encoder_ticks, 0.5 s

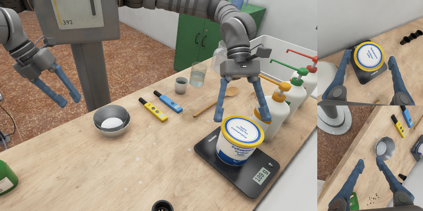R joints 76 46 -71 125 -124 92 -110, 447 -74 120, 14 41 -90, 31 85 43, 40. L joints 75 65 -71 94 -125 61 2, 698 388 153, 69 -17 -70, -24 -97 0, 124. Camera 989 28 529, -70 26 -66, 31 95 4
2907,2576,1235,3476,640,3090,794,40,2904,2784,1237,3120,624,2742,2065,124

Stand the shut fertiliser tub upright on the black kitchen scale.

2907,2575,1235,3476,640,3090,794,40,2926,2891,1264,3245,649,2797,2064,124
